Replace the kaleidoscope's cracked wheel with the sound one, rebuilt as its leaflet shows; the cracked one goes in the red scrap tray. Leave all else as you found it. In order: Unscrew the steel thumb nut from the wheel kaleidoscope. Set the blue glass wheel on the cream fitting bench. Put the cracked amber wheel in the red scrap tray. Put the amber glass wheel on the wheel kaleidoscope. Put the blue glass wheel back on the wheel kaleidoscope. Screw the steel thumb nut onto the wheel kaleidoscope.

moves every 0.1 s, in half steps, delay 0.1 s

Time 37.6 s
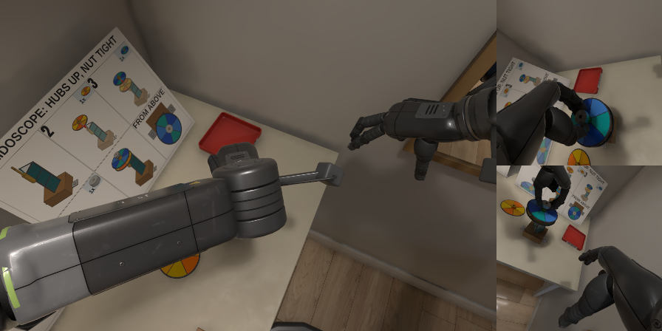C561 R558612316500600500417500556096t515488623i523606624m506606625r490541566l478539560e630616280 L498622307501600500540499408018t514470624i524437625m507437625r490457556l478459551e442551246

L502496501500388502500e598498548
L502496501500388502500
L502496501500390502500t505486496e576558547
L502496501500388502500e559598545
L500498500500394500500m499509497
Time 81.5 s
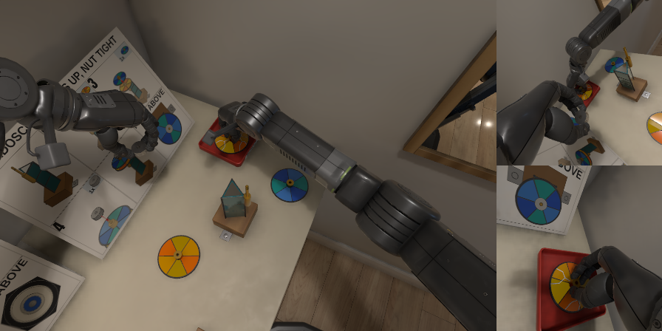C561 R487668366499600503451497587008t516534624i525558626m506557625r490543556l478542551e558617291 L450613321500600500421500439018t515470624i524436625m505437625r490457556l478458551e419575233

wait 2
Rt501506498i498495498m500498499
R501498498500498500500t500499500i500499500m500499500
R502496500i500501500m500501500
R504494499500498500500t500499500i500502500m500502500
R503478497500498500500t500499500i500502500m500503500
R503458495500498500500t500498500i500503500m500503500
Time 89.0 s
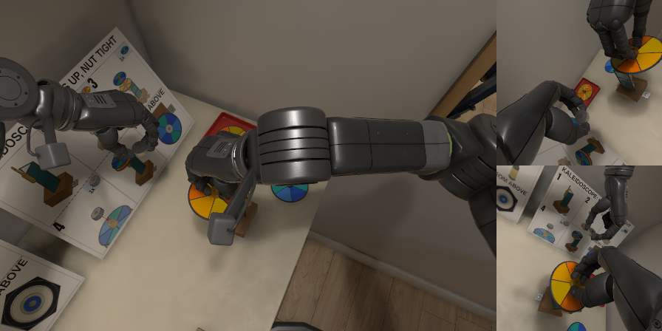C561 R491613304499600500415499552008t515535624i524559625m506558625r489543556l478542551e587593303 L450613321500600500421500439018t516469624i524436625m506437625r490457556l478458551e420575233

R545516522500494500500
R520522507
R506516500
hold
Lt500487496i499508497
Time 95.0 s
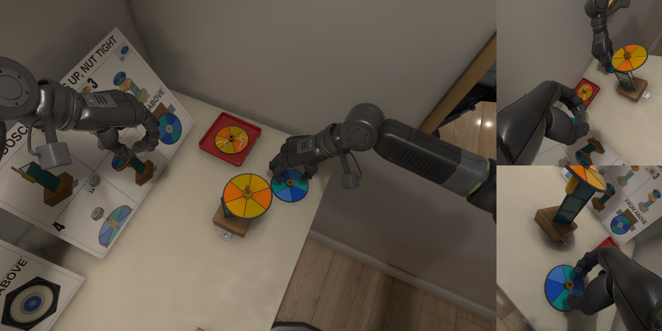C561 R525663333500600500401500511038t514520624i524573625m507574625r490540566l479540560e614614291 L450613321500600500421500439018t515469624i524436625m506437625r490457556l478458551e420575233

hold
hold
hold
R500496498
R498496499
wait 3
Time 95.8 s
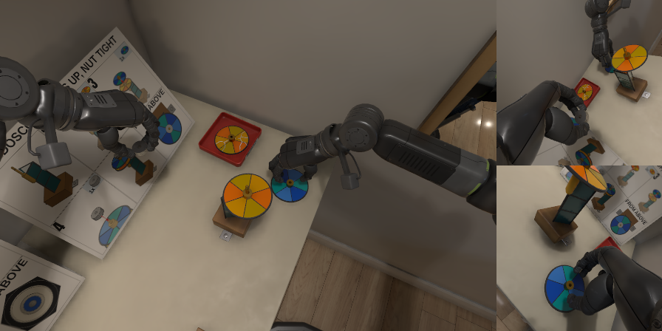C561 R524663333500600500401500511038t514520624i524573625m507574625r490540566l479540560e614614291 L450613321500600500421500439018t515469624i524436625m506437625r490457556l478458551e420575233

R501510496t501505500i500495500m500495500
R503524495
R501530496t500505500i500495500m500494500e498506499
R500526498500502500500t500504500i500495500m500494500 Lt503487496i498507498
R500514498t500504500i500495500m500494500
R501504498t500504500i500495500m500494500
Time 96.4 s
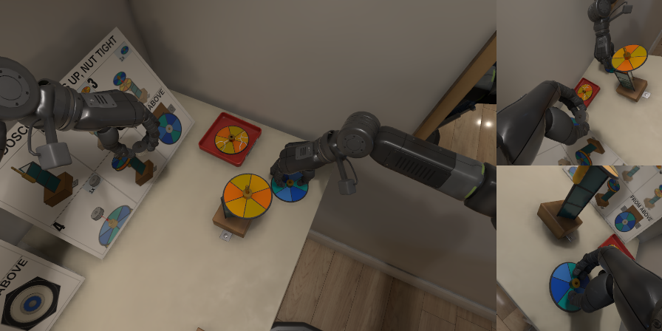C561 R525669332500600500401500511024t515526624i524566625m507565626r490540566l479540560e614615290 L450613322500600500421500439018t516469624i523436625m506437625r490457556l478458551e420575234

Rt500504500i500495500m500494500
Rt500504500i500495500m500494500
R500500498500498500500t500504500i500495500m500500499 Lt500487496
Rt500505500i500496500
Rt500501500i500499500m500499500
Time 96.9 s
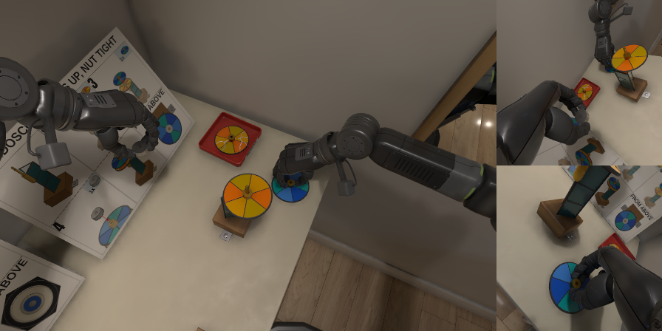C561 R525669332500600500401500511013t515531625i524559626m507560625r490540566l479540560e614615290 L450613321500600500421500439018t516469624i523436625m506437625r490457556l478458551e420575234

Rt500506498i499497498m500495499r500500499
Rt501511497i499495498m499493498r500500497l500500497
Rt501514495i498493497m499492497
R501496498r500500497l501500497
R501482498500502500500t501514496i499492498r500500497l501501498
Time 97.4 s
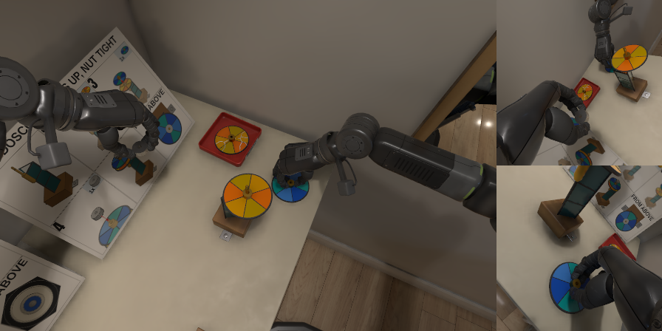C561 R525669332500600500401500511009t515533624i524558625m506557625r490540563l478540557e614615290 L450613321500600500421500439018t516469624i523436625m506437625r490457556l478458551e420575234

R500460498500506500500t501513496l501501498
R498430499500508502500r500500497l500500498
R500408498500512502500l500500498 Lt499487496
R499392496500514500500r500501497l500500498
R497386495500514500500
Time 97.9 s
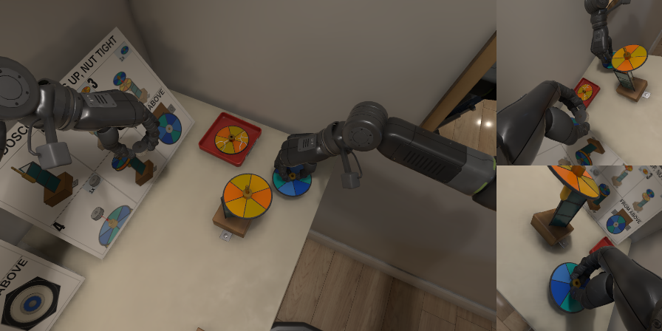C561 R525654332499600500402499518008t515534624i525557626m506557625r490540559l479540554e616609292 L450613321500600500421500439018t515469624i523436625m506437625r490457556l478458551e420575233

R495380495500514500500r500501498l500501498
R495384495500514498500
R492382492500516500500e490450519
R488386484498516500500i497493497r500501499l500501499e484448520
R468408465498518500500
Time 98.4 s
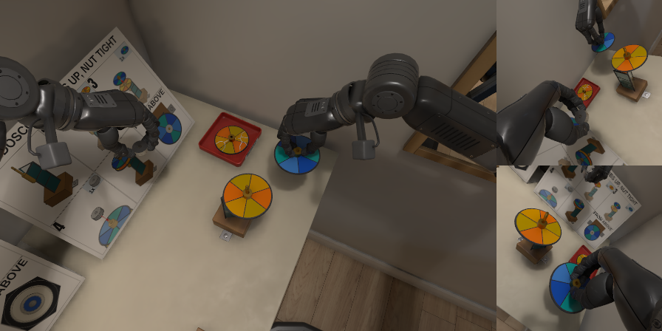C561 R523624331500600500405499531008t515534624i525557626m506557625r490541557l478541551e615597297 L450613322500600500421500439018t515469624i523436625m506437625r490457556l478458551e420575234

R443432444500518500500
R425464430500516498500t502513496i499492497r500501499
R419486423500516498500
R421500425500514500500
R434504432500512502500
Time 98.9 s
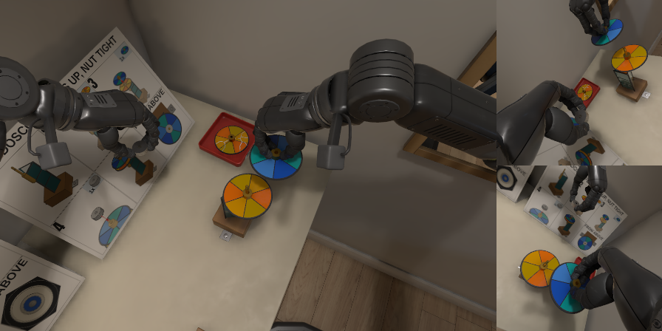C561 R507613315500600500411501545009t515534624i524557625m506557625r490543556l478542551e600593302 L450613321500600500421500439018t515469624i523436625m506437625r490457556l478458551e420576234

R458514455500508500500
R480522476500504500500
R496516493
R501506498
hold
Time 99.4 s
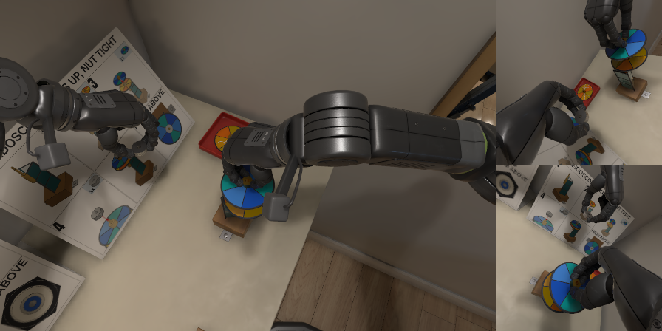C561 R498617308500600500413500550008t515534624i524557625m506557625r490543556l478542551e594595302 L450613321500600500421500439018t515469624i523436625m506437625r490457556l478458551e420576233

hold
hold
R500498500500500502500
R500500500501500504500
R500504500501500504500
R501508498
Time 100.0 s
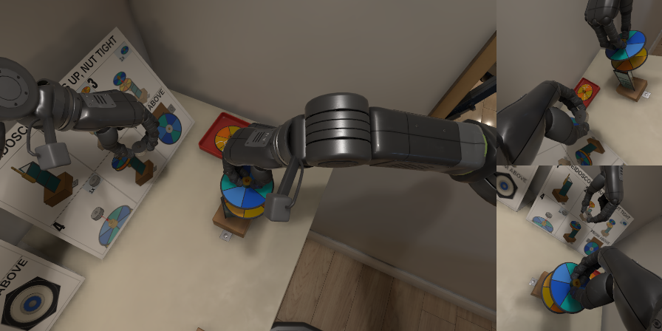C561 R498617308498600500413498549008t515534624i524557625m506557625r490543556l478542551e594596302 L450613321500600500421500439018t515469624i523436625m506437625r490457556l478458551e420576233

R501508498
R501508498
R501508498
R501510498
R500508498
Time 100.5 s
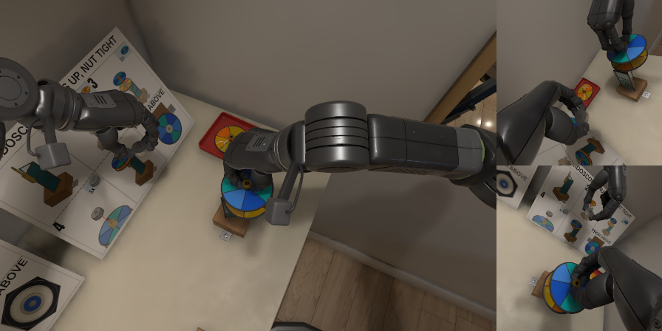C561 R498620308498600500413498550008t515534624i524557625m506557625r490543556l478542551e595598302 L450613321500600500421500439018t515469624i523436625m506437625r490457556l478458551e420576233

R500508498
R501508498
R501510498
R502508500
R501508498
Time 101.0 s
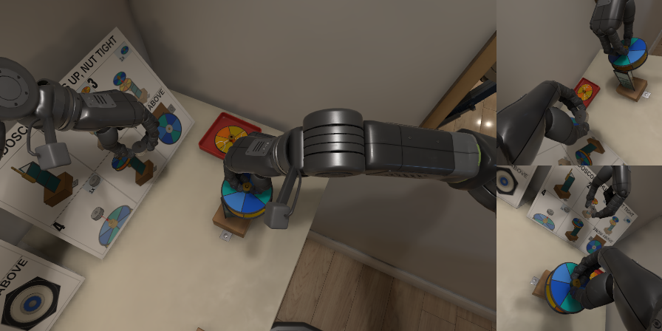C561 R498623308498600500413498549008t515534624i524557625m506557625r490543556l478542551e595599301 L450613321500600500421500439018t515469624i523436625m506437625r490457556l478458551e420576233

R501508498
R501508498e504500499
Rt503513496i497491497e502498500
hold
R501498498
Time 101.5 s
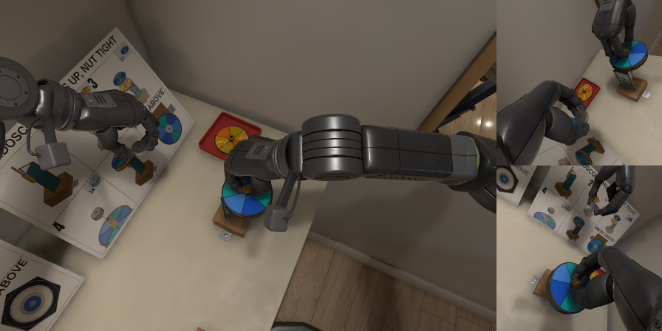C561 R498625308498600500413498549009t515534624i523557626m506557625r490543556l478542551e596600301 L450613321500600500421500439018t515469624i523436625m506437625r490457556l478458551e420575233

hold
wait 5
Rt501506498i499495498m500497499
R501498498500498500500t499500500i500499500m500499500 L503498497500498500500
Rt500499500i500501500m500501500 L509498496500486500500
R502496500500498500500t500499500i500502500m500502500 L519498493500472500500
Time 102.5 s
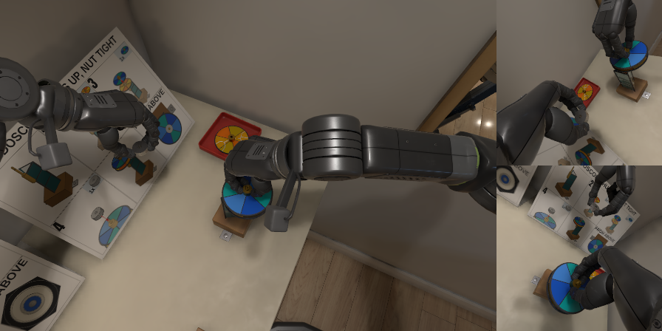C561 R498625308498600500413498549011t515532624i523558626m506557625r490543556l478542551e596600301 L451613321500600500423500436018t515469624i523436625m506437625r490457556l478458551e419575233

R501482498500498500500t500498500i500502500m500503500 L532496490500450500500
R503464497t500498500i500503500m500503500 L542496487500432500500
R508446498t500492500i500510500m500510500r500500503l500498503 L548496484502424500500e488454476
R513438501t500492500i500511500m500510500r500499504l500499503 L548496484502424500500e499450488
R536452505500502500500t500495500i500508500m500508500r500498507l501498505 L546496486500424500500e515462511
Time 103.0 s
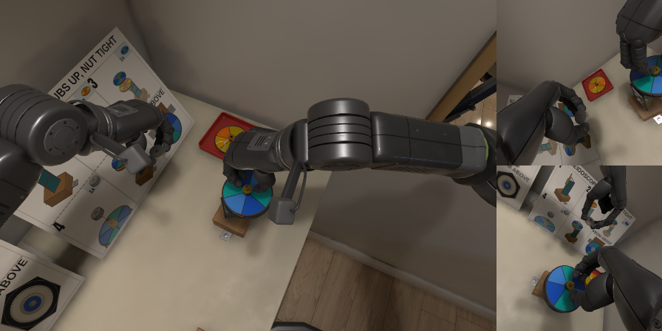C561 R499616308498600500412498548028t515525624i523568626m506567625r490542558l478541553e596595302 L460613318500600500469500405018t515469624i523436625m506437625r490457556l478458551e415567227

R568476510500504500500t500498500 L550498487500422498500e525470527
R597492515500504500500r500500504l500500503 L552498487500418500500e539474542
R609498514500504498500r500500502l500500503 L554496486500414500500e552470551
R609498514500504498500r500500502l500500502 L554498484500414500500e566470560
R609498516500506498500 L554496484500412500500e580470565
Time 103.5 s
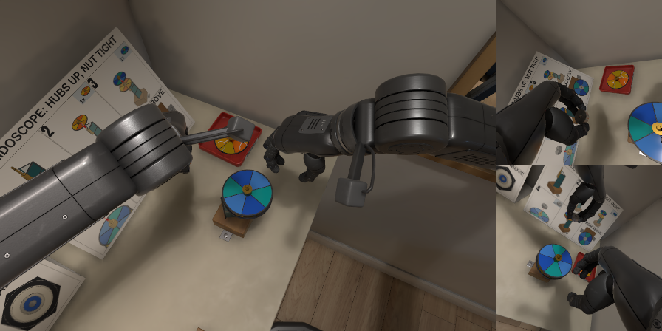C561 R522613311498600500414498551033t515523624i523571626m506570625r490541565l478540558e617593296 L473613315500600500540500409018t515469624i523436625m506437625r490457556l478458551e426559237

R609500516r500499501l501500501 L552500485500410500500
R609498514500504498500 L550496485500412500500
R602496514500506498500r500500501l500499501 L551496483498412500500
R596498511 L551500481498412499500e605488550
R577498510500504498500 L551500481498412499500e610486543
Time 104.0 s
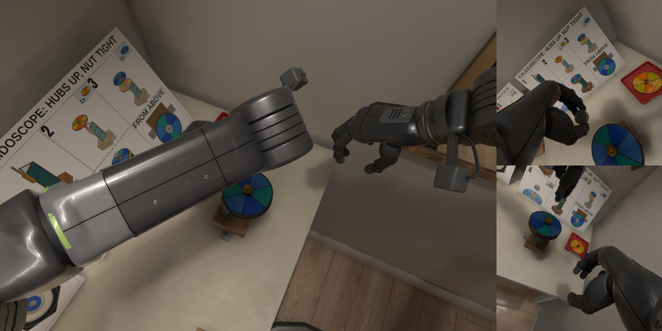C561 R550613316499600500416500555033t515523624i523571626m506570625r490540566l478539560e641590281 L487613312500600501593500464018t515469624i523436625m506437625r490457556l478458551e450557252

R555498507 L551496483498412500500e606502537
R530498503 L548500484498418500500e592516529
L538508486500430498500e579506519
L524516490500450498500e559502512
L513524493500476500500e528510505
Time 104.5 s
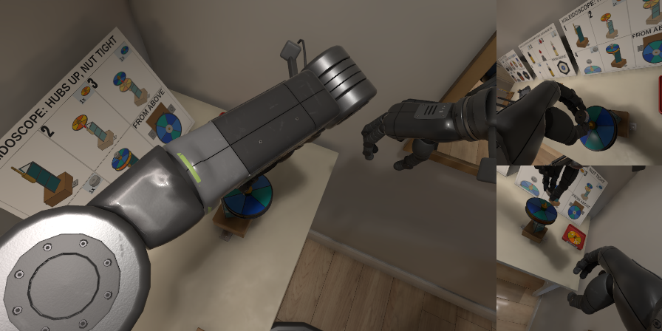C561 R558613317500600500417500556033t515523624i523571626m506570625r490540566l478539560e647588275 L498614309500600500597500526018t515469624i523436625m506437625r490457556l478458551e469557258

Re503496497 L505526495500494500500e508522506
hold
Lt501488497
hold
hold
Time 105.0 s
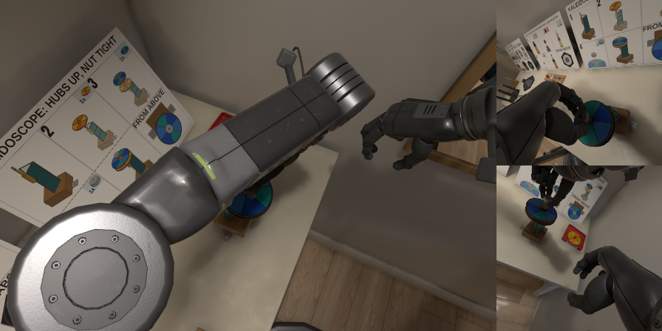C561 R558613317500600500417500556033t515523624i523571626m506570625r490540566l478539560e647587275 L499618308500600500595500532018t515469624i523436625m506437625r490457556l478458551e472559259

hold
hold
L497498495
R497496497
L497498497
hold
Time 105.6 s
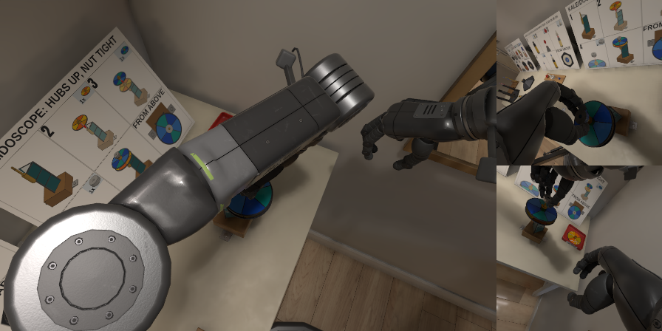C561 R558613317500600500417500556033t515523624i523571626m506570625r490540566l478539560e647587275 L498618308500600500595500532018t515469624i523436625m506437625r490457556l478458551e471559259

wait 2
L499498494502500501500
L500500494
L499504494
L499508496502500500500
L500510498e499512502
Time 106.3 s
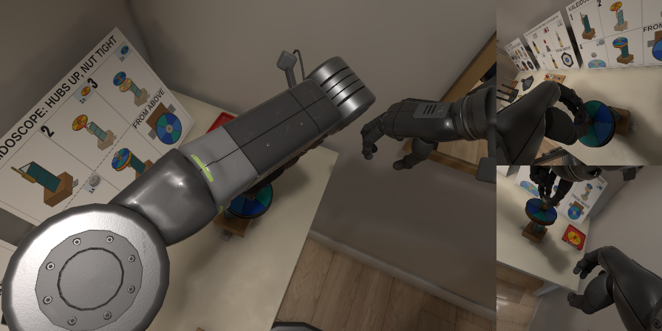C561 R558613317500600500417500556033t515523624i523571626m506570625r490540566l478539560e647587275 L498619308499600501595500532018t515469624i523436625m506437625r490457556l478458551e471560259

L500508498e499514504
L499508496
L499508496
hold
hold
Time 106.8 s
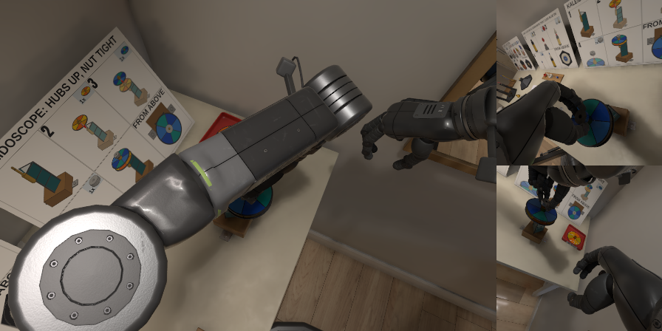C561 R558613317500600500417500556033t515523624i523571626m506570625r490540566l478539560e647587275 L498622308499600502595500532018t515469624i523436625m506437625r490457556l478458551e470562259

hold
L500500498500514500500e496504501
L500500498500532500500e481508499
L497500497500564500500
L497500497500594500500e436500483
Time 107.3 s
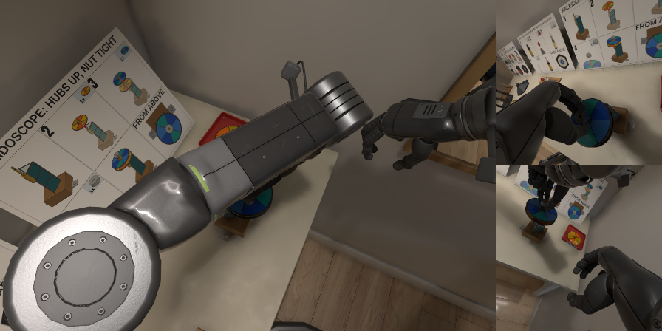C561 R558613317500600500417500556033t515523624i523571626m506570625r490540566l478539560e647588276 L498622308500600502599500517018t515469624i523436625m506437624r490457556l478458551e466562258

L498498499500608500500e423482474
L496500499500612498500
L496500499500612500500
L498498499500612500500
L498500500502612500500
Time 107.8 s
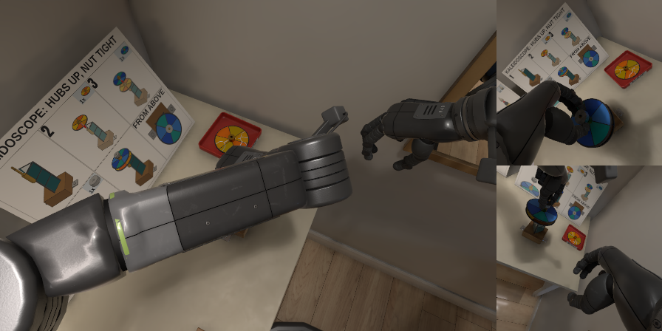C561 R558613317500600500417500556033t515523624i523571626m506570625r490540566l478539560e647587275 L498622307501600501569500428018t515469624i523436625m506438624r490457556l478458551e444559250

L498500500501610498500
L498498500500608498500t501486496i500507498e423518449
L498500500500604500500
L498500500502594500500
R500500498 L498498500501586498500
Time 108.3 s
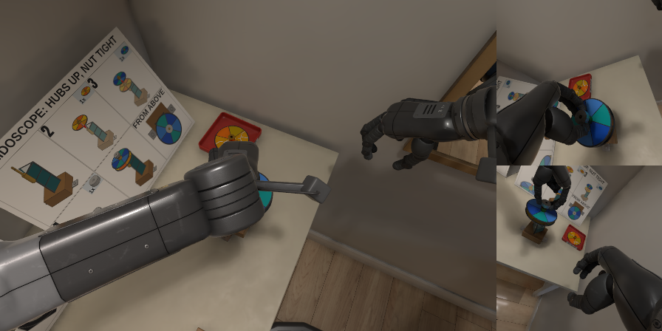C561 R558613317500600500417500556033t515523624i523571626m506570625r490540566l478539560e647586275 L498622308501600499481500402018t515470624i524437625m506438624r490457556l478458551e426565238

L500498500500582498500
L500500500500582500500
L500500500500582500500e502534508
L500500500500582500500
L500500500500588500500
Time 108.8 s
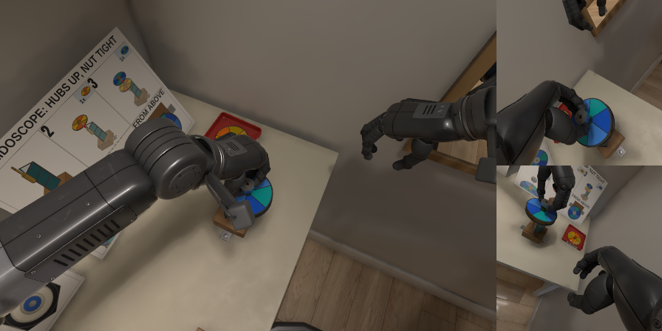C561 R558613317500600500417500556033t515523624i523571626m506570625r490540566l478539560e647587275 L498622308501600499425500434017t515470624i524437625m506438624r490457556l478458551e424571238

L500498500500596498500
L502500500500602500500e567526553
L502500500500610500500m500503499
L501498498498614500500
L501500498498612500500
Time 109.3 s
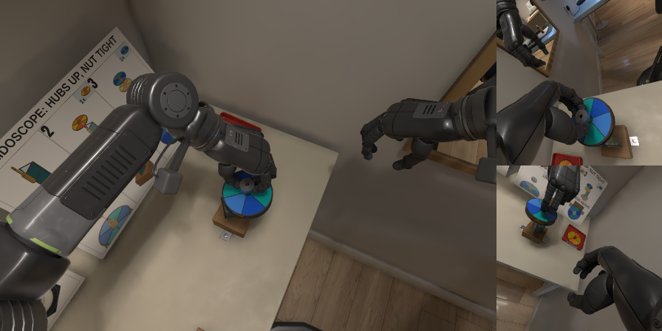C561 R558613317500600500417500556033t515523624i523571626m506570625r490540566l478539560e647587275 L498622309500600499403500525017t516469624i524436625m506438624r490457556l478458551e443580252

L503500495499598502500e615478548
L500498494499580502500e599468533
L500496494499550502500
hold
L499498496
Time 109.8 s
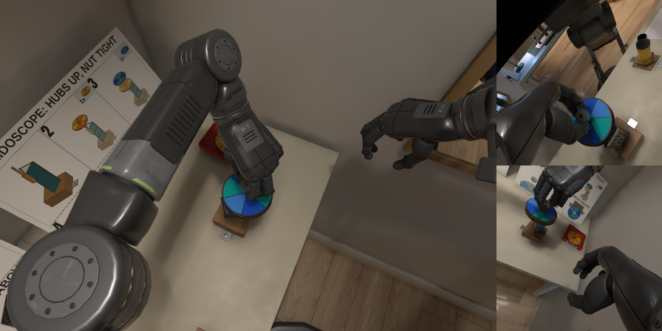C561 R558613317500600500417500556033t515523624i523571626m506570625r490540566l478539560e647587275 L498622309500600499440501580017t516469624i524435625m506438624r490457556l478458551e462576260

L499498496500502502500
hold
Lt500490497i499507498m500502499
Lt500496499i499503499m500501500
L499498496500498502500t500501500i500499500m500499500
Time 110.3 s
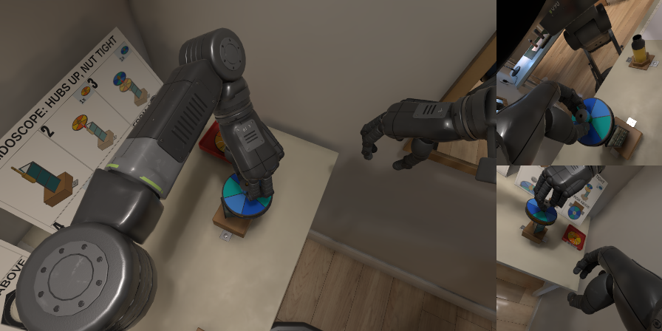C561 R558613317500600500417500556033t515523624i523571626m506570625r490540566l478539560e647587275 L498622308499600499441500581017t516469624i524435625m506438624r490457556l478458551e463576260

Lt500501500
L499498496500496500500t500501500i500498500m500498500
L497498495501488498500t500502500i500497500m500497500
L497496495503474497500
L495496495504442499500i501500500
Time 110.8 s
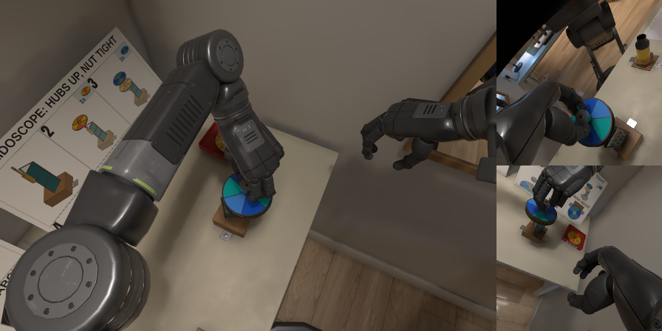C561 R558613317500600500417500556033t515523624i523571626m506570625r490540566l478539560e647587275 L498622308499600500433500575024t516472624i524432625m506435624r490457556l478458551e458577258

L497498495502410500500i500502500e398502462
L497498495501392498500
L497496497501386498500t500501500r500501501l500501501e391490436
L499496496501388498500i500499500m500499500r500503503
L501496496501392498500m500498501r500502506l501502505e430460443
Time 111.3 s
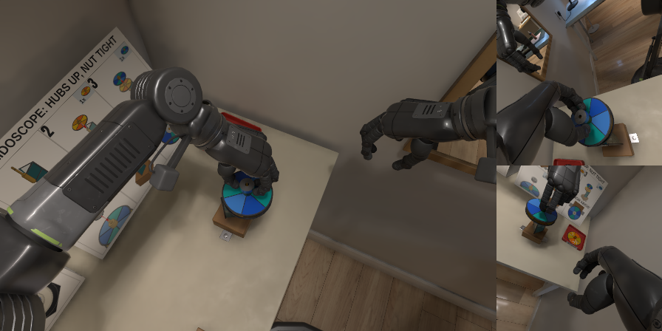C561 R557613317500600500417500556033t515523624i523571626m506570625r490540566l478539560e647587275 L498622308499600500400499493024t515473624i524433625m506434624r490459557l478459551e432575245

L501498496501404498500t500501500l501501504e456440455
L500496498501414498500r500500503l501501506
L500498498501422498500r500500502e493424473
L500498498502424500500r500500502l500501503
L499496496500428500500m501500500r500500502
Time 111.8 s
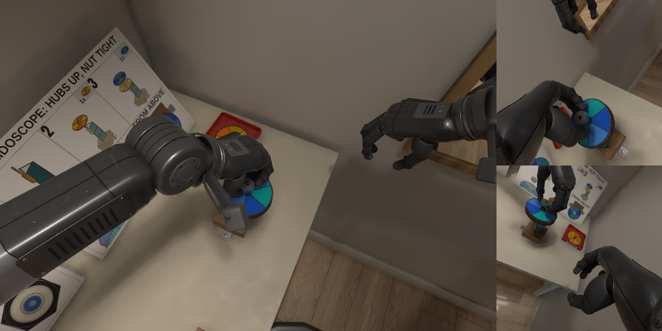C561 R558613317500600500417500556033t515523624i523571626m506570625r490540566l478539560e647587275 L498622308499600500433500426027t515474624i524432625m506433625r490460563l479461558e427557237

L501496496500430500500r500500502l500500501e523452500
L499498496500424500500r500500502e516496513
L500498498502416500500e518516524
L500500500502408500500
L500496500502400500500
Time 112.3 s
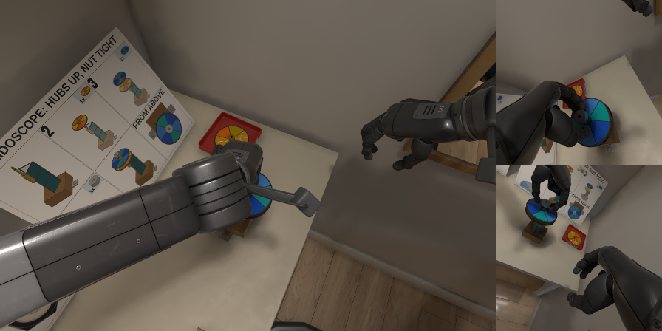C561 R557613317500600500417500556033t515523624i523571626m506570625r490540566l478539560e647587275 L498622308500600500498500400027t515474624i524432625m507433625r490460566l478461559e433553240

L501498498500390500500e582480548
L501496498500386500500
L500496498500386500500e598494548
L500498498498388500500
L500498498498386500500e580552548
